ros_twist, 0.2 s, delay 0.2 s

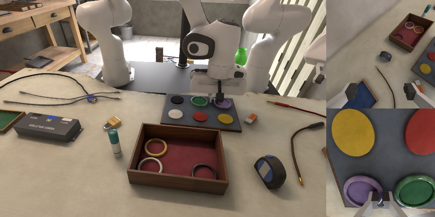R 317 127 31, 6 3 -100, -7 -100 -4, 7. L 539 334 248, 50 -47 -73, -77 -63 -13, 80. Camera 903 -24 444, -77 -7 -63, -10 100 1

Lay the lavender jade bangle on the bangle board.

right_twist: {linear: {x: 0.000, y: 0.000, z: 0.000}, angular: {x: 0.00, y: 0.00, z: 0.00}}
right_gripper: {position: 0.022}
left_twist: {linear: {x: 0.000, y: 0.000, z: 0.000}, angular: {x: 0.00, y: 0.00, z: 0.00}}
left_gripper: {position: 0.080}
